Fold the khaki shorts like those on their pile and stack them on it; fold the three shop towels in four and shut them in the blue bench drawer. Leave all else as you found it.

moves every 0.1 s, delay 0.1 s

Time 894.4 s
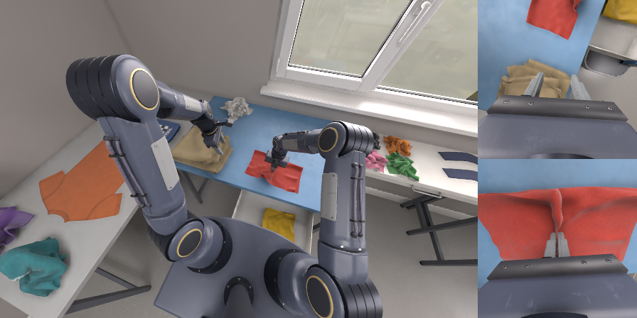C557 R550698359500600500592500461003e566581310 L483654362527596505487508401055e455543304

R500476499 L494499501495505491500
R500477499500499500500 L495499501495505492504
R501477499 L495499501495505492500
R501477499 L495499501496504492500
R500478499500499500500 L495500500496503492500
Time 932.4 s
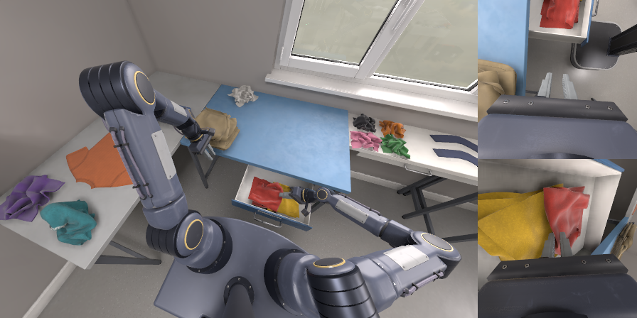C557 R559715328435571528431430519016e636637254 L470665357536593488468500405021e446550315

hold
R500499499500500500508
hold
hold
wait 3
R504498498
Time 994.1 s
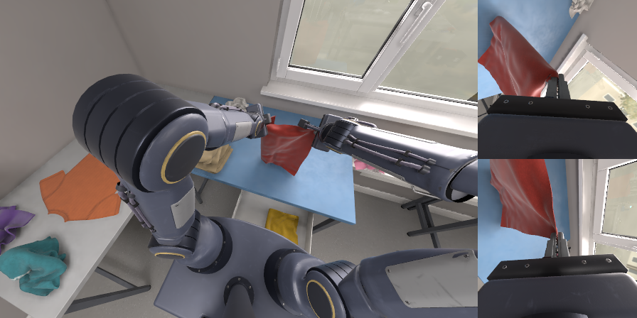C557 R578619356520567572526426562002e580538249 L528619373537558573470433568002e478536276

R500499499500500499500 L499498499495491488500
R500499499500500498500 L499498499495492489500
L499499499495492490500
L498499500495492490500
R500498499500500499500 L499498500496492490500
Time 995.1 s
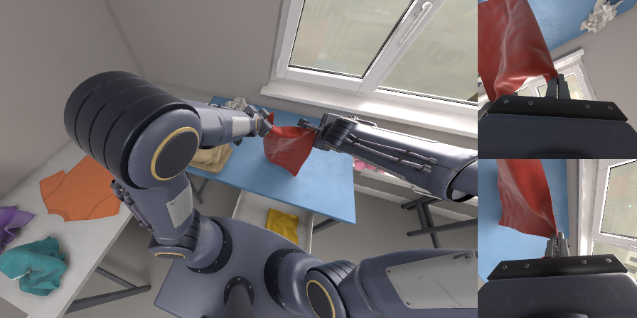C557 R578618356521567571524426563002e580538249 L527618373536557574431463562002e477536276

R500498499 L498499500496492493500
L498499499496493493500
R501498499 L499498499496493493500
L499498500496493492500
R501498499 L499498499496494491500
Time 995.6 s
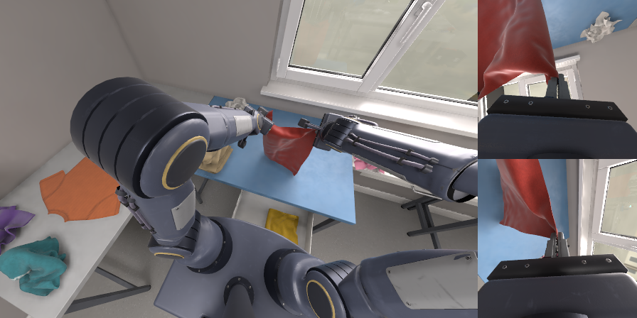C557 R579618356521567571524426563002e580538248 L527618373534558574419477555002e480536273

L498498500496494491500
R500498498 L498499500496494491500
L498499499497495492500
L498498499497494492500
R500499499 L498498499497494491500
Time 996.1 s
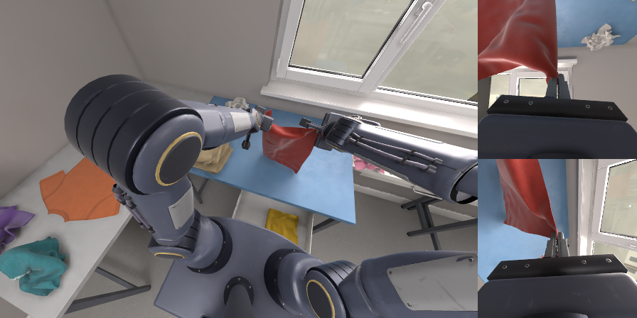C557 R579617356521567571524426563002e580538248 L526617373535558574411496545002e477535275

R501498499 L499499499497494492500
L498499500497494492500
R500498499 L499498499497494492500
R500498499 L498498499496494492500
R501498499 L498498499496494491500
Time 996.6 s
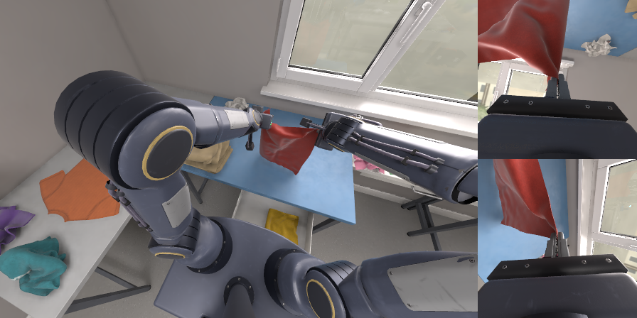C557 R580617356521567571524426563002e580538247 L526617374535557574407512535002e475535275

L498498500495494490500
R500499499 L498499500495494490500
R500498498 L499499499495493490500
R501498498 L498498499495493490500
L499498499495493490500e491500505
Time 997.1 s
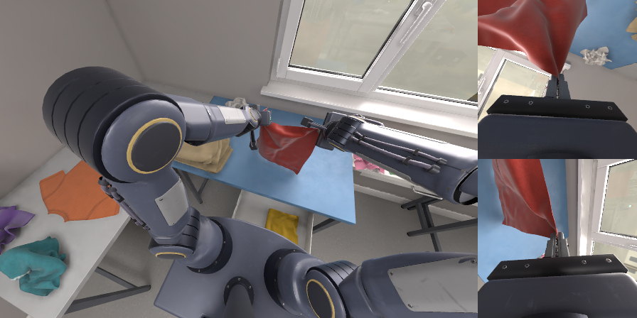C557 R580616355521567571524426563002e581538247 L525616374537557573408532521002e472535277

R500498499 L498499499496492490500
R500498499 L498499500496491491500
L498498499496491492500
L500498499496491492500
R501499499 L499499499495490492500e514501492
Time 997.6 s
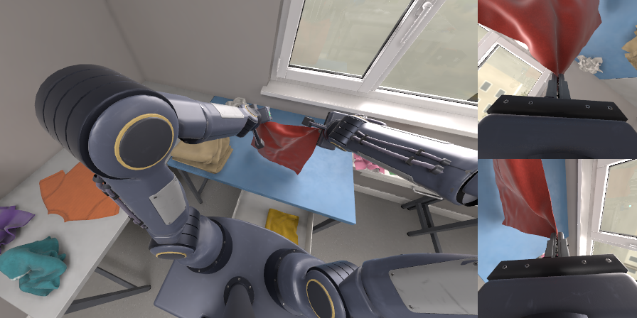C557 R581616355521567571524426563002e581538246 L525616374535557574413548504002e472535277

R500498499 L498499500495490492500e520502489
L499498499496490492500
R500498498 L499498499496490491500e501500500
L499499499495490491500
R500499499 L498499499495490490500
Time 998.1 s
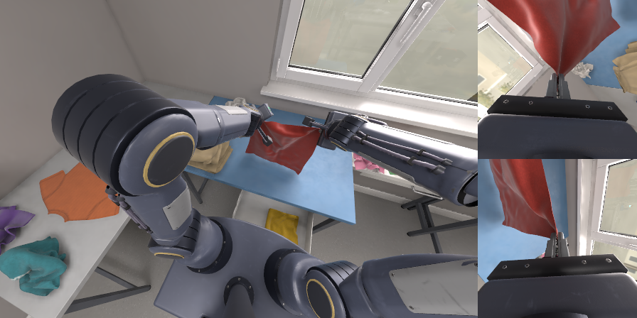C557 R581615355521567571524426563002e581538246 L524616374531558575421560486002e476535274

L498499499495491490500
L499499499495491489500
R500498499 L499499500495490489500
L499499499496490488500
L499499499496490488500e509501493
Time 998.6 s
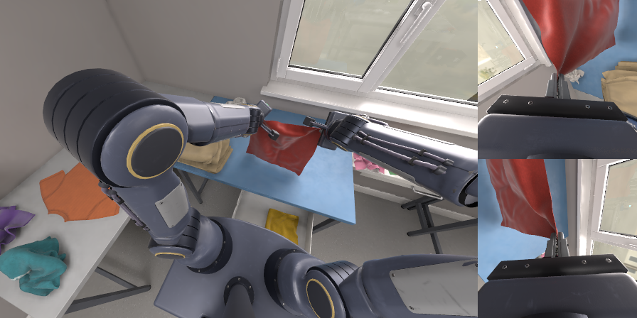C557 R581615355522567571524426563002e581538246 L524615374529560575440572465002e474535275

R500499499 L499499499496491488500
L498499499495491487500e508501495
R500498499 L499499499495491486500
L499499499496491486500
L499499499496492486500
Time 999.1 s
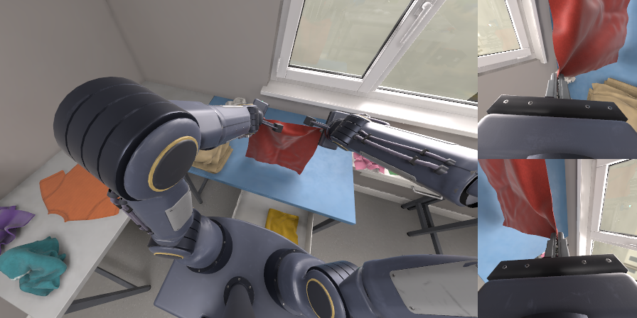C557 R582615355521567571524426563002e581538245 L524615374530559575466580450002e479536272

L499498499495492486500
L498499500495493485500
R499499499 L498499500496494486500
R500499499 L499499499497496491500
hold
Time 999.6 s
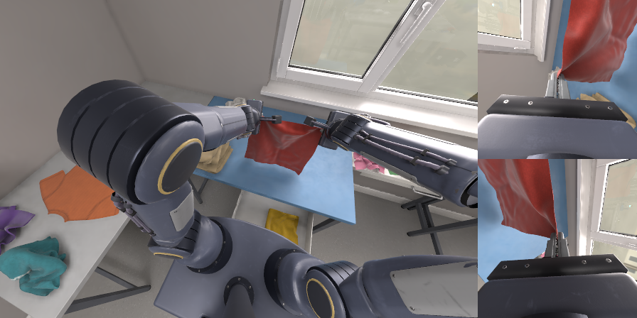C557 R582615355521567571524426563002e581538245 L524615374535557574494581441002e478535272

hold
hold
hold
hold
hold
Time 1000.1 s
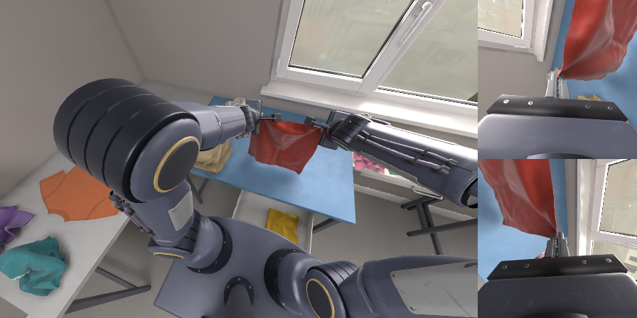C557 R582615355521567571524426563002e581538245 L524615374535557574495580440002e478535272

hold
hold
hold
hold
hold
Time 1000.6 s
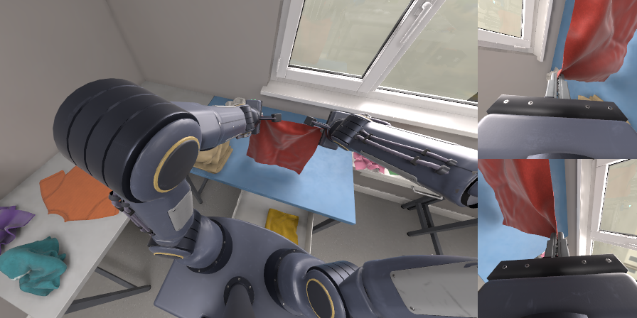C557 R582615355521567571524426563002e581538245 L524615374535557574495580440002e478535272

hold
hold
hold
hold
hold
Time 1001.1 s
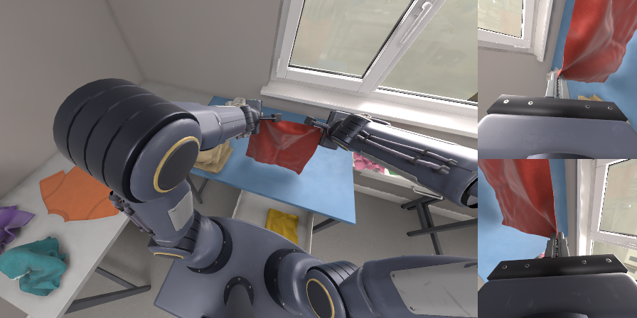C557 R582615355521567571524426563002e581538245 L524615374535557574495580440002e478535272

hold
hold
hold
R499499497 L499499497
R500499488499499500500 L500499488498500501500
R500499477497499500500 L500499478495501502500
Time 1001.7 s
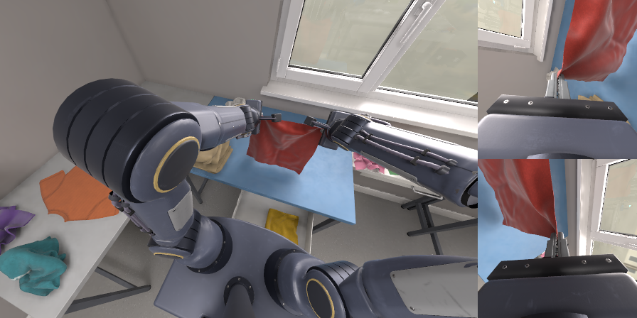C557 R582615355521567571524426563002e581538245 L524615374535557574495580440002e478535272

R500499473496500500500 L499499473494501503500e468496498
R499499473496500500500 L499500473494501503500e471498497
R500500474495500500500 L500501473493501503500e472499499
R500500474495500500500 L499500474493501503500e472499502
R499500475495500501500 L498500475493502503500e474500503
